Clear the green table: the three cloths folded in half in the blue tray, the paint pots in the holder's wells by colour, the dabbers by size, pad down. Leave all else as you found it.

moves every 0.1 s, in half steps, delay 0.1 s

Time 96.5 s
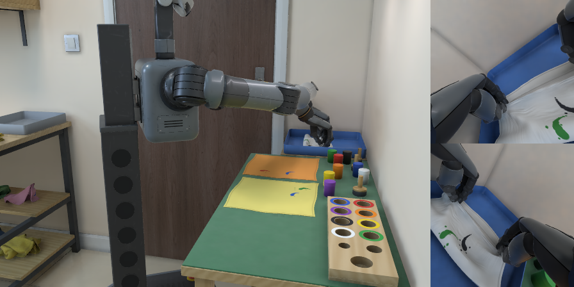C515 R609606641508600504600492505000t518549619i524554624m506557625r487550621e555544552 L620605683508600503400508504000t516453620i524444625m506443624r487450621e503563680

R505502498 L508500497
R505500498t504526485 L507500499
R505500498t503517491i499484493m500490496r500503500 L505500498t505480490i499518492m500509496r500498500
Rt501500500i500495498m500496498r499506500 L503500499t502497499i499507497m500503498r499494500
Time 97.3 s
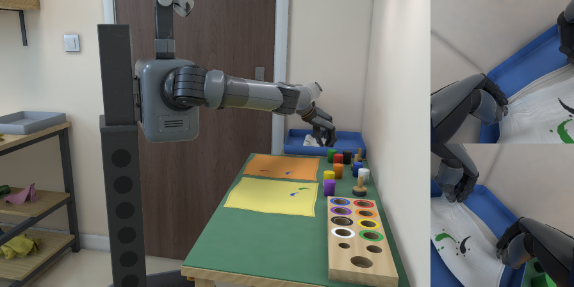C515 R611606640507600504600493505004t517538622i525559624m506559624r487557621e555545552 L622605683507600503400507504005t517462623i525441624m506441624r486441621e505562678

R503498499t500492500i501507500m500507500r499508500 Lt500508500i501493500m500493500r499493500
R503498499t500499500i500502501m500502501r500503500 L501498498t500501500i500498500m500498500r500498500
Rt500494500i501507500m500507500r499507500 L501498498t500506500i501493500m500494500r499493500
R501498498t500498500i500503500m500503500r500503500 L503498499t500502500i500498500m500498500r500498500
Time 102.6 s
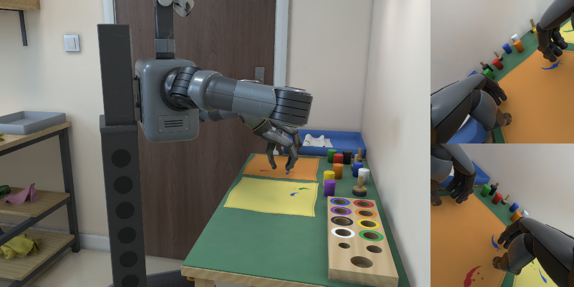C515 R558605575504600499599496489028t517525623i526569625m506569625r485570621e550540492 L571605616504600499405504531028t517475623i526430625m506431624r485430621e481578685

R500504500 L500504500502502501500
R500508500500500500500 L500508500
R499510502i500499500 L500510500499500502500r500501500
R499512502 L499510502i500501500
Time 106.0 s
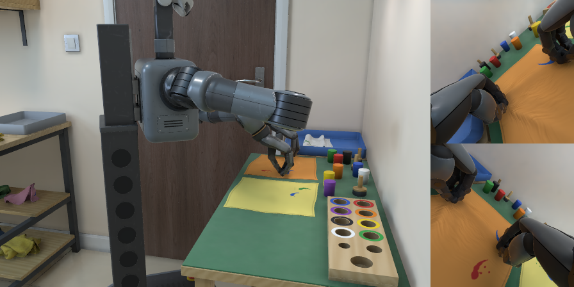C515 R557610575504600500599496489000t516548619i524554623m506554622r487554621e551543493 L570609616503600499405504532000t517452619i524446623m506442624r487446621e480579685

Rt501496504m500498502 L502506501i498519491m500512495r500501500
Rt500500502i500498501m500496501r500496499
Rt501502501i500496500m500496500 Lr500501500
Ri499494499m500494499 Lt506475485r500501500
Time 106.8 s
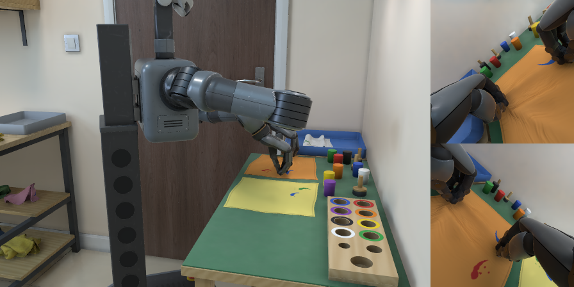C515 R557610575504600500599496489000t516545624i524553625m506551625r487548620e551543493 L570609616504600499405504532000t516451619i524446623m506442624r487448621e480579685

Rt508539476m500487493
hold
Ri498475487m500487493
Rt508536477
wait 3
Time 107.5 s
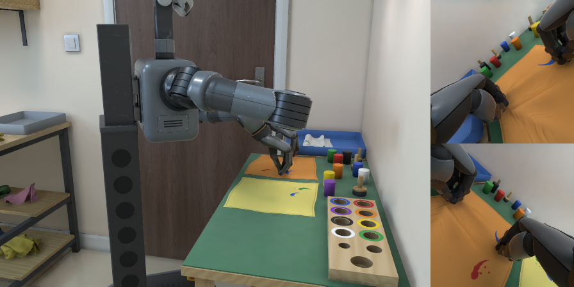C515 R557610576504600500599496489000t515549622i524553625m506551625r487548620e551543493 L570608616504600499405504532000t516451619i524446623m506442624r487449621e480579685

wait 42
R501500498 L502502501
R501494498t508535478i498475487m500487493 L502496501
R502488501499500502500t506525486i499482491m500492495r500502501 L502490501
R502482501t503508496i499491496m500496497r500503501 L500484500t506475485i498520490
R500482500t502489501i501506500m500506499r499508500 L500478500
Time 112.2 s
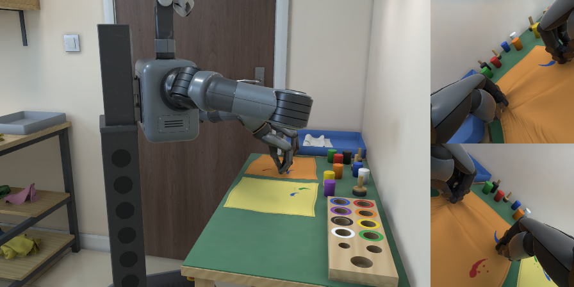C515 R558608575503600499599497489000t515549622i524553625m506552625r487549621e551542493 L571607616503600499405504532000t516450618i524446623m506443624r487449621e481578685

R500484500t501493501i500499499m500501500r500504500 L500476500
R500488500t500488501i500505500m500507501r499508500 L500478500m500513494r500501500
R500494500t500494501i500502500m500503501r500504500 L500480500t506475485
Rt500491500i501507500m500507500r499508500 L500482500
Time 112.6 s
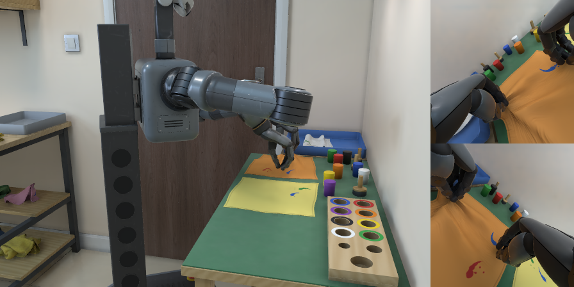C515 R558605575503600499599497489002t516538623i524556625m506557625r487556621e551540492 L571602616503600499405504532000t516450618i524446623m506443625r487449621e482577685

R500498500t501498500i500502500m500501500r500502500 L500484500i498521490
Rt500494500i501506500m500506500r499506500 L500488500
Rt500490500i501510500m500510500r499510500 L500492500
Rt500489500i501511500m500511500r499510500 Lt507475484m500514493
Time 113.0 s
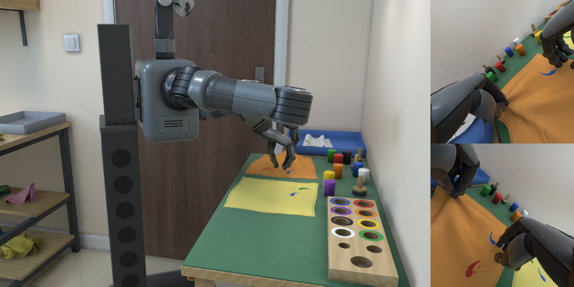C515 R558605575503600499599497489014t517532624i525562625m506562625r486562621e551540492 L571599616503600499405504532000t516449619i524446624m506443625r487450621e483576686

Ri501507500r499507500 Lr500501500
hold
hold
hold
hold
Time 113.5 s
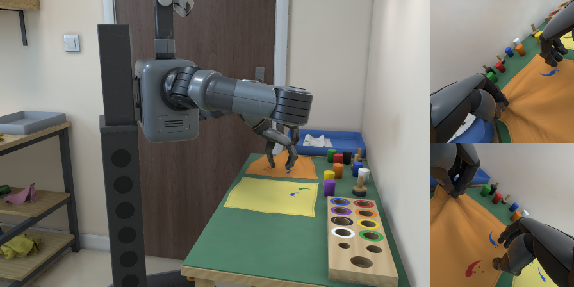C515 R558605575503600499599497489032t517522623i526571625m506571625r485572621e551540492 L571599616503600499405504532000t516450619i524446624m506443625r487450621e483576686

R500502500
R500504496502502501500
R500504491
R501506487499504502500
R503510488
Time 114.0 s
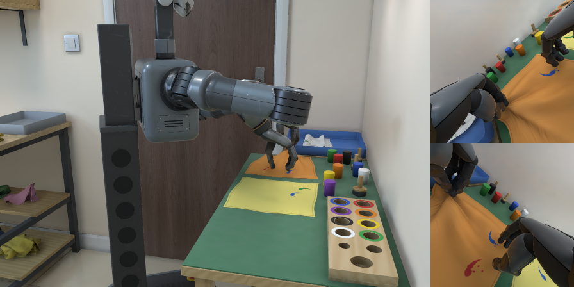C515 R558605574502600500599498488032t517522623i526571625m506571625r485572621e550540491 L571599616503600499405504532000t516450619i524446624m506443625r487450621e483576686

R502512490500504500500
R501514494
R500514496
R501512498
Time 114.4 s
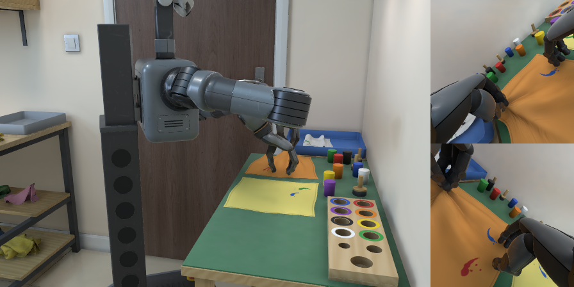C515 R558608572502600500599498485032t517522623i526571625m506571625r485572621e549541490 L571599616503600499405504532000t516450619i524446624m506443625r487450621e483576686

R500510500
R499508502
R500508500
R500510500
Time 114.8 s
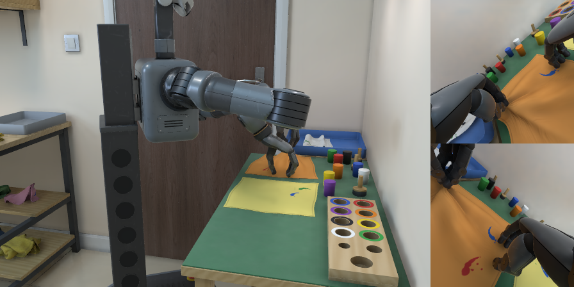C515 R558609572502600500599498486032t516523623i526571625m506571625r485572621e549542490 L571599616503600499405504532000t516450619i524446624m506443625r487450621e483576686

hold
hold
Ri500499500m500499500r500498500
Rt501504499i500497499m500498499r501494500
Rt502510499i500494499m500496499
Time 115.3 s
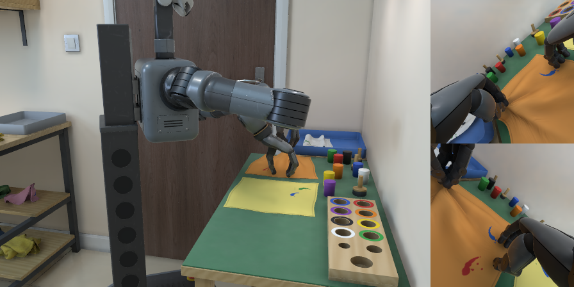C515 R558610572502600500599498486032t516523623i526571625m506572625r485572621e549542490 L571599616504600499405504532000t516450619i524446624m506443625r487450621e483576686

Rt502518496i499491498m500494498
Rt503526493i499487497m500493498
Rt504530490i499486496m500492498r500498500
Rt503520493m500493499r500496500
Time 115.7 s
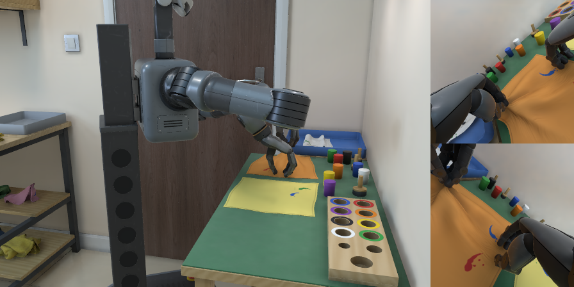C515 R558610572501600500599499486012t517535621i525561623m506566623r486566621e549542490 L570599616504600499405504532000t516450619i524446624m506443625r487450621e483576686

Rt501506498i500496499r500495500
Rt500499501i500498500r500495500
Rt500496503i500499501m500498501r500496500
R498504499500500500500t500495503i500500501m500499501
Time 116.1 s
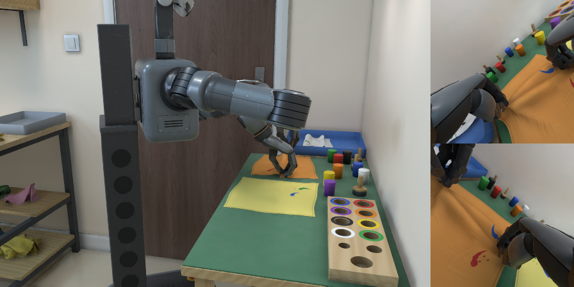C515 R558610572502600500599498485000t518547618i524557622m506561622r486561621e549542490 L571599616503600499405504532000t516450619i524446624m506443625r487450621e483576686

Rt500494503i500501501r500499500
Rt499492503i500503501m500500501r500502500
Rt499490503i500505502r500503500
R498506499500500500500t499492503i500504502r500502500
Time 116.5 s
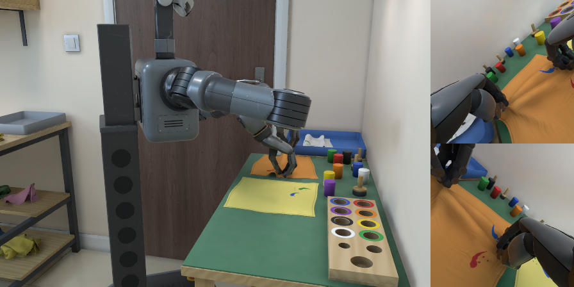C515 R558610572503600500599497485001t518541621i524557623m506561623r486559621e549542490 L571599616503600499405504532000t516450619i524446624m506443625r487450621e483576686

Rt499496502i500503501m500502501r500497500
Rt500501500i500499500m500500501r500496500
Rt500507498i500496499m500498500r500496500
Rt501511496i499494498m500496499
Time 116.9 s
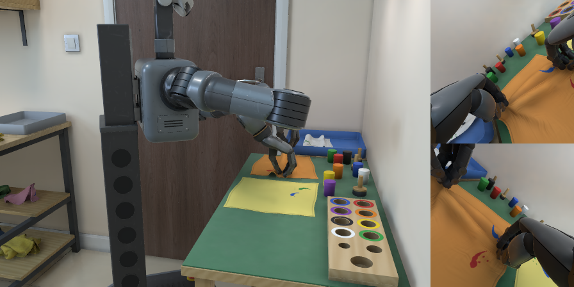C515 R558610572503600500599497485002t518541622i525558624m506561624r486558621e549542490 L571599616503600499405504532000t516450619i524446624m506443625r487450621e483576686

Rt501515494i499491497m500495498
Rt502515493i499490496m500494498r500499500
Rt503515492i499489495r500499500
Rt500491504i500504501m500502502r500498500
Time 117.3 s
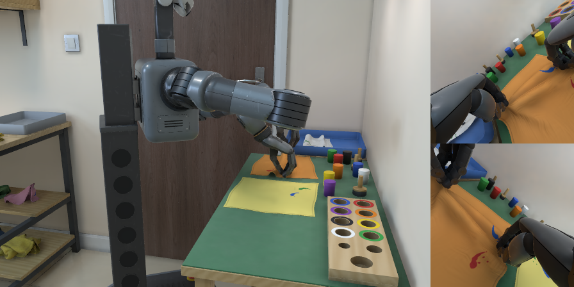C515 R559610572504600500599496485000t517547620i524556623m506558623r487556621e549542490 L571599616503600499405504532000t516450619i524446624m506443625r487450621e483576686

Rt500493504m500499502r500495500
Rt500495504i500504502r500495500
R498506499t500498502m500497501r500494500
Rt500500502m500496501
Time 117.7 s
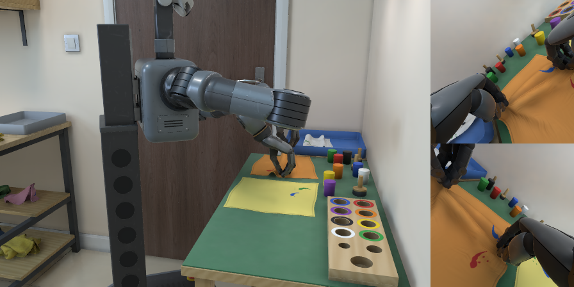C515 R558610572504600500599496485000t517545622i525558624m506556624r487552621e549542490 L571599616503600499405504532000t516450619i524446624m506443625r487450621e483576686

Rt500501501i500502500
Rt501507497i499493498m500497499r500502500
Rt503523488i499483494m500492496r500502500
R496510500500500500500t506535479i498476490m500488494
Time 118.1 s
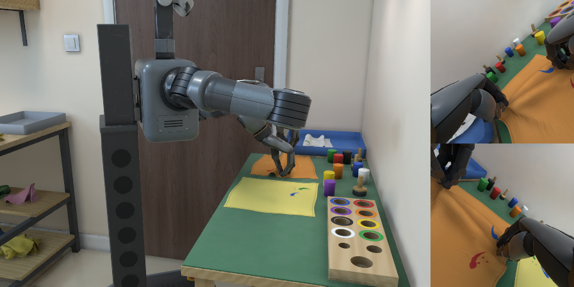C515 R559610572504600500599496485000t517546623i525559624m506555625r487549621e549542490 L571599616503600499405504532000t516450619i524446624m506443625r487450621e483576686

Rt506534478i498477489m500488494
Rm500488494
Rt507531480
Rt507530480
hold
R496506500
R496502500
R496498500
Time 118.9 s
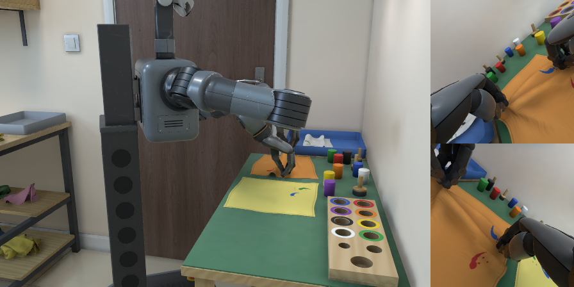C515 R559610572505600500599495485000t516552621i524557624m506555624r487550621e549542490 L571599616503600499405504532000t516450619i524446624m506443625r487450621e483576686

R496492498499500502500
R498484499
R500480500
R500480500
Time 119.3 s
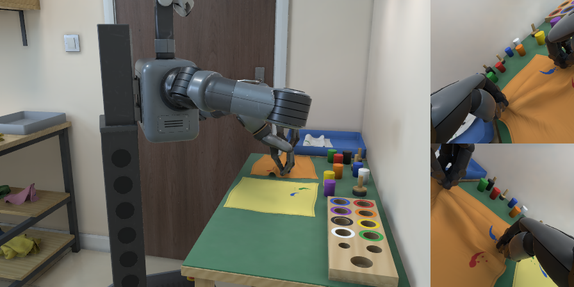C515 R558608572504600499599496485000t516552621i524557624m506554624r487550621e549541490 L571599616503600499405504532000t516450619i524446624m506443625r487450621e483576686

R500480500
R500478500t506527482i498479490m500489494r500501500
R500480500t505520487i499484493m500491496
R500484500t503513492i499488496m500494498
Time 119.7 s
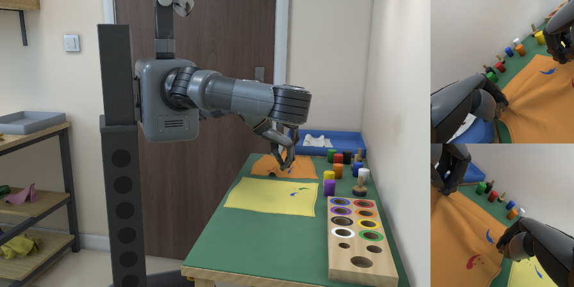C515 R558604572503600499599496486000t516552621i524557624m506554624r487550621e549539490 L571599616503600499405504532000t516450619i524446624m506443625r487450621e483576686

R500486500t502505496i499493498m500496499
R500490500t500498499i500498499m500499500
R500492500t500495501i500501501m500501501
Ri500501501m500502501
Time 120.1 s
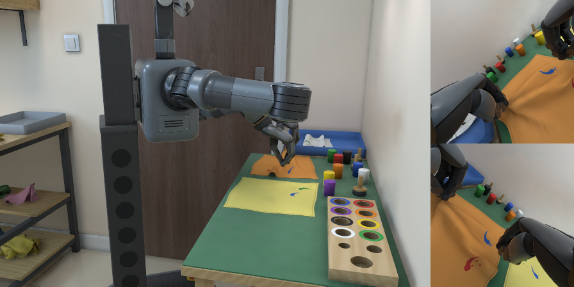C515 R558601572503600499599496485000t516548621i524556625m506553624r487551621e549537490 L571599616503600499405504532000t516450619i524446624m506443625r487450621e483576686

hold
hold
R500502500t499499500i500499499
Rt499497500m500501500r500502500
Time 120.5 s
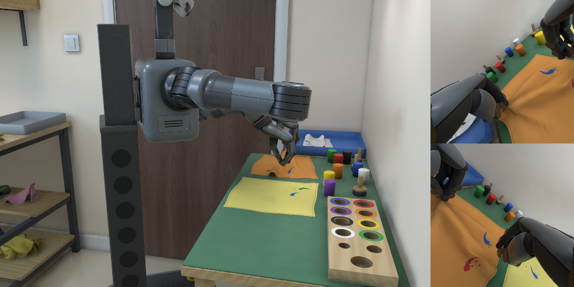C515 R558600572504600499599496485000t516545621i524557626m506555625r487551621e549537490 L571599616503600499405504532000t516450619i524446624m506443625r487450621e483576686

R502502501t499492501i500502500m500503500r499505500
R502504501t500490501m500504500r499507500
R502504501t500489501i501506500m500507500r499509500
R504504500t501494501i500503500m500503500r500505500
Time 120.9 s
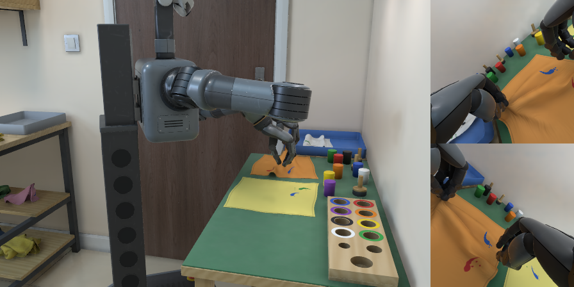C515 R558601572503600499599497485006t516536622i525559625m506559625r487557621e549537490 L571599616503600499405504532000t516450619i524446624m506443625r487450621e483576686

R504504500501500503500t501493501i501506500m500506500r499507500
R503504499t501497501i500503500m500503500r500504500
R503504499t500494500i501506500m500506500r499507500
R502506501t500498500i500501499m500501499r500502500
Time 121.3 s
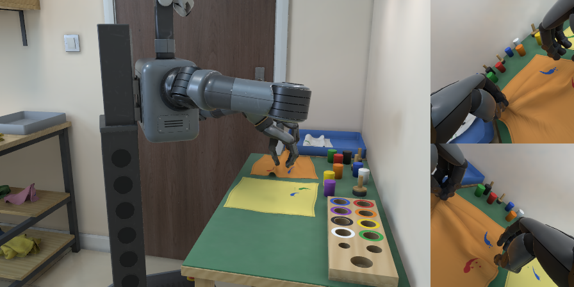C515 R559602572502600500599498485019t516529623i525564625m506564625r486564621e549537489 L571599616503600499405504532000t516450619i524446624m506443625r487450621e483576686

R502506501t500494500i501506500m500506499r499506500
R502504501t501498500i500502500m500502500r500502500
R503506499t500493500i501507500m500507500r499507500
R503508499t500498500i500502500m500502500r500502500
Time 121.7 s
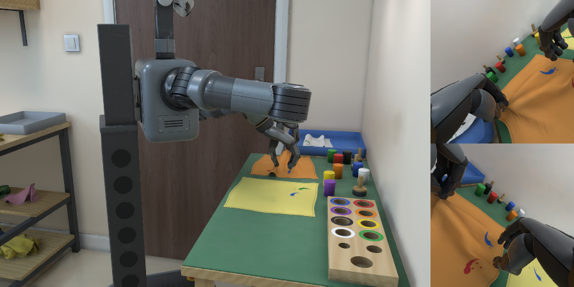C515 R560603572502600500599498485028t517525623i526569625m506569624r485569621e549538489 L571599616503600499405504532000t516450619i524446624m506443625r487450621e483576686

R500510500t500493500i501507500m500507500r499506500
R500512500t500498500i500502500m500502500r500502500
R500514500t500494500i500505500m500505500r500505500
R500514500
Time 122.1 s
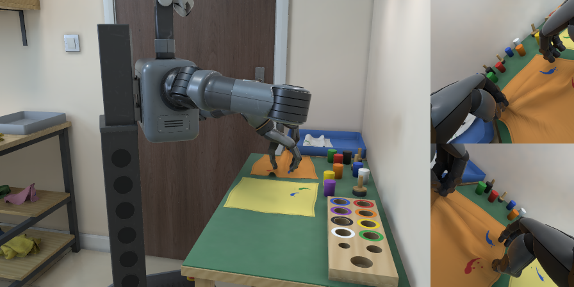C515 R560605572502600500599498485039t517519623i526575625m506575625r485575621e549539489 L571599616503600499405504532000t516450619i524446624m506443625r487450621e483576686

R500514500t500497500
R500514500
R500512500
R500512500
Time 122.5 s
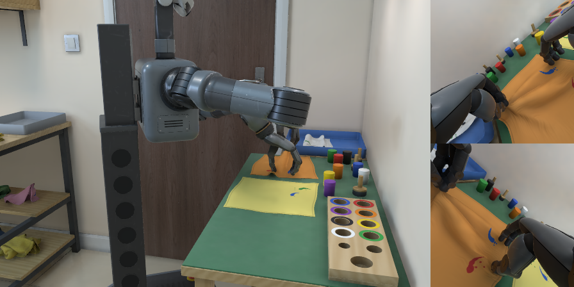C515 R560608572502600500599498485045t517516623i526577625m506577625r485578621e549540490 L571599616503600499405504532000t516450619i524446624m506443625r487450621e483576686

R500510500
R498508499
hold
R500508500
Rt501499501
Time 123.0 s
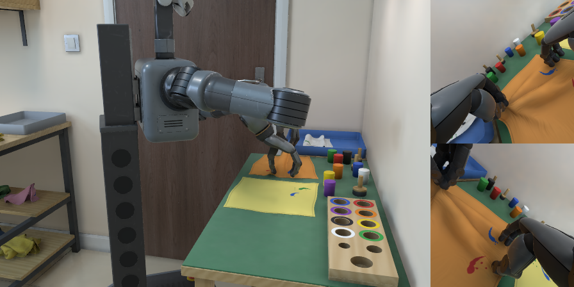C515 R560610572502600500599498485045t516516623i526577625m506577625r485578621e549541490 L571599616504600499405504532000t516450619i524446624m506443625r487450621e483576686

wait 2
R498508499t501503500i500499500m500499500r500495500
Rt501509499i500495500m500497500r501494500
R498508499499500497500t502518497i499490499m500495499
Rt503529493i499485497m500492498r500497500
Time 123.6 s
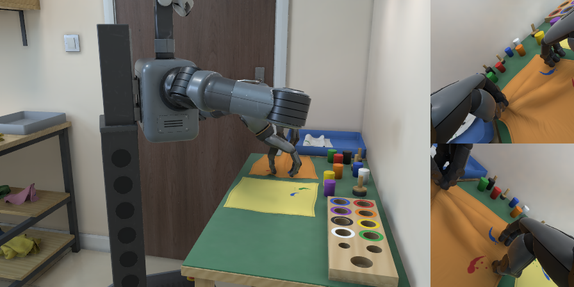C515 R560610572502600500599499486042t516518623i526576625m506576625r485574621e549541490 L571599616503600499405504532000t516450619i524446624m506443625r487450621e483576686

Rt504533490i499484496m500490497r500497500
R503506499499500497500t503523492i499488497m500491498r500495500
Rt498481505i501508502m500501502r500500499
Rt498475507i501510503m500502503r500499500
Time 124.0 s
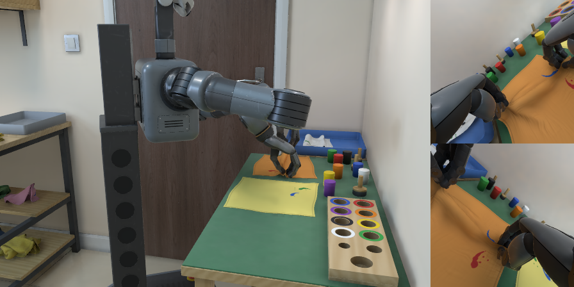C515 R560610572503600500599497486001t519546617i525560622m506567622r485569621e549542490 L571599616503600499405504532000t516450619i524446624m506443625r487450621e483576686

R498502499501500498500t498477506i501511503m500503503
Rt499491503i500503502m500500502r500498500
Rt500499501i500499500m500501500r500495500
R496506500498500499500t500506499i499493498m500498499
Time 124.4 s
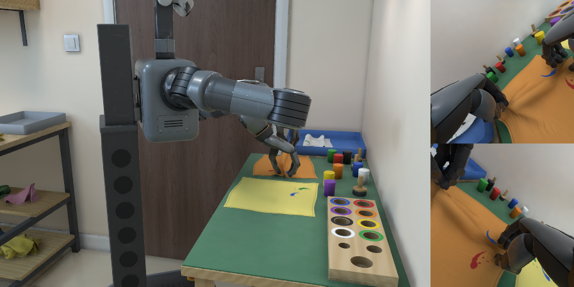C515 R560610572504600500599496486022t517531622i526571625m506568625r486568621e549541490 L571599616503600499405504532000t516450619i524446624m506443625r487450621e483576686

Rt501515496i499489497m500495498r500496500
Rt502522492i499486496m500492497
Rt504529486i499484494m500491496
Rt503522489i499486495m500491498r500498500
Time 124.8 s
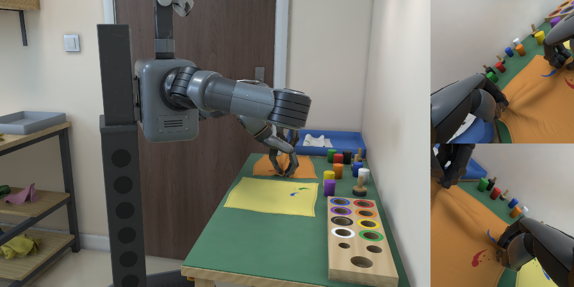C515 R560610572505600499599495486001t518544619i525559622m506564623r486563621e549542491 L571599616503600499405504532000t516450619i524446624m506443625r487450621e483576686

R498502499501500498500t504522488i499485494m500493498r500498500
Rt504522488i499484494m500494499r500497500
R500502500498500499500t504523487i499482493m500493498r500497500
R500502500498500499500t504524487i498481493m500492498r500497500
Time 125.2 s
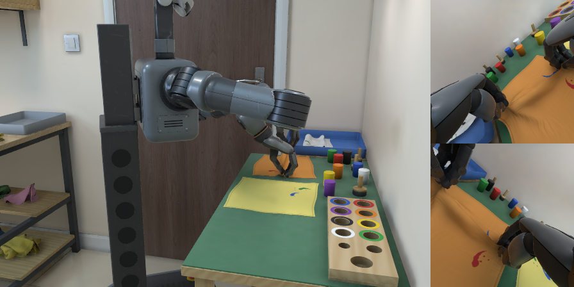C515 R560610572506600500599494486000t518547618i525560623m506559622r486561621e549542491 L571599616503600499405504532000t516450619i524446624m506443625r487450621e483576686

Rt504524486m500492497r500497500
Rt505525486i498480492m500491497r500497500
Rt505526485i498479491
Rm500491496r500498500
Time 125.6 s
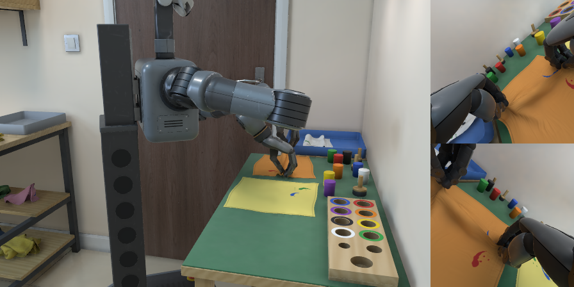C515 R559610572506600499599494486000t517547619i525560623m506558623r487557621e550542491 L571599616503600499405504532000t516450619i524446624m506443625r487450621e483576686

hold
Rm500490496
Rt505526484
hold
Rt505527484i498478491r500499500
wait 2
R501500498t505528483i498478490m500490495r500499500 L500498500
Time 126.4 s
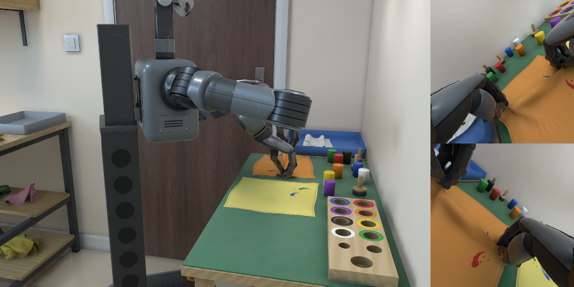C515 R560610572507600499599493486000t517547620i525559624m506557623r487555621e550542491 L571599616503600499405504532000t516450619i524446624m506443625r487450621e483576686

R501494498 L500494500
R500484500 L502488501501498498500
R498474499 L501482503
R498464499501498498500 L499476502
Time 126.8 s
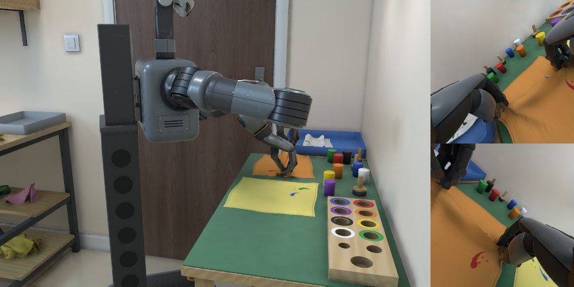C515 R560608572506600499599494486000t517548619i525559624m506557623r487554621e550541491 L571597616504600499405504531000t516450619i524446624m506443625r487450621e483576686

R498456499 L501472503500498500500
R498450499498498499500 L502468501499498497500
R499444497499498497500 L502466501499498497500
R498444499 L501462503499498497500e510482507
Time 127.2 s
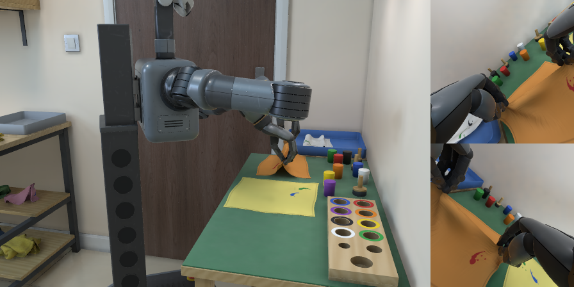C515 R559598572507600499599493487000t517548619i525559624m506557623r487554621e549536490 L571591616505600498405506530000t516450619i524446624m506443625r487450621e485574686

R502442501501496498500 L502460505499496497500t507474484
R503442503 L506458507501496498500i498522489
R504444506499496497500 L507456508502496496500
R509444509500496496500 L511454509501494494500
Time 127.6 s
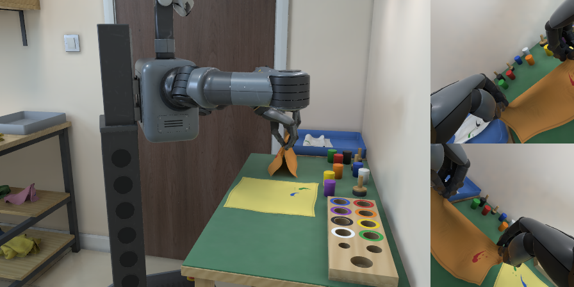C515 R560585573509600500599491489000t517548619i525559624m506557623r487554621e549530488 L572582617507600498404507527000t515449619i524446624m506444625r487450621e487571687

R510444511502494496500 L511454514500494496500
R511446514502494496500 L513450515501494494500
R514448513502494495500 L515452515502492495500
R514452513502494495500 L515454515502492495500
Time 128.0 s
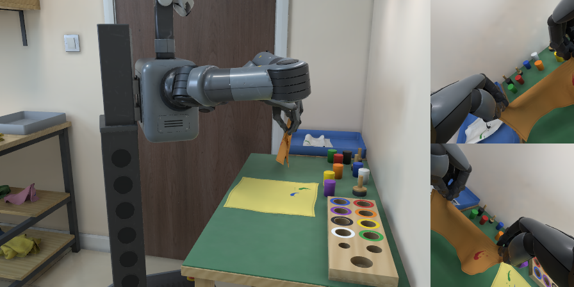C515 R562573575512599501599488494000t516548619i525559624m506557623r487554621e548524488 L575572620512599499403512523000t515449619i524446624m506444625r487450621e490567687

R512456512502494496500e499492502 L514460513502494496500m500514493
R509464509502496496500 L510466511500496496500
R508474506 L509476510502496496500
R505482504501498498500 L506484507502496496500r500501500
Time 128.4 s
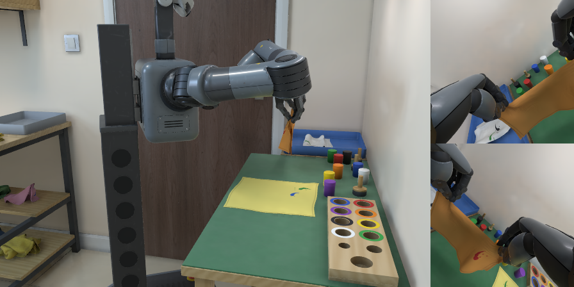C515 R565565578515599503599485497000t516548620i525559624m506557623r487554621e548522489 L577563622515599500403515519000t515450619i524446624m506444625r487450621e494564687

R503488503 L505490504
L503494503
hold
hold
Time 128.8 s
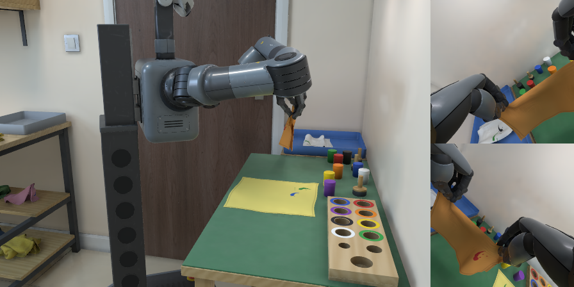C515 R566562579516599503599484498000t516548620i525559624m506557623r487554621e548521489 L578561623516599500403516518000t515450619i524446624m506444625r487451621e495563687

hold
hold
hold
hold
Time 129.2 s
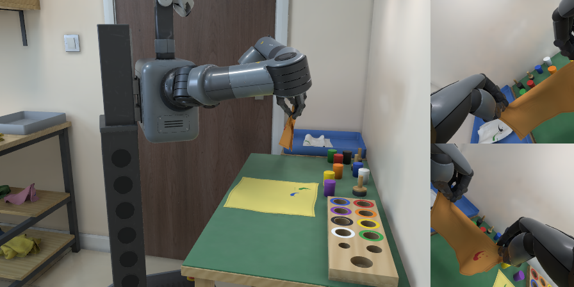C515 R566562579516599503599484498000t516548620i525559624m506557623r487554621e548521489 L578561623516599500403516518000t515450619i524446624m506444625r487451621e495563687

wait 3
R504502502 L505502504
R509502504 L507502508
R515502511498500499500 L514502513500498500500
R519502515498498499500 L520502520
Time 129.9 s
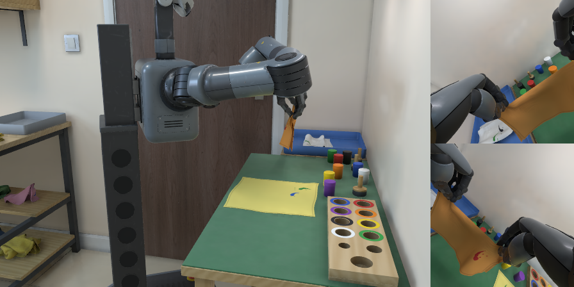C515 R566562579516599503599484498000t516548620i525559624m506557623r487554621e549521490 L579561623516599500403516518000t515450619i524446624m506444625r487451621e495562687

R527502523498498499500 L528502526501498498500
R533502528499498497500 L534504531502496496500
R542502534497498497500 L543504537
R548502539497498497500 L548504544503496499500
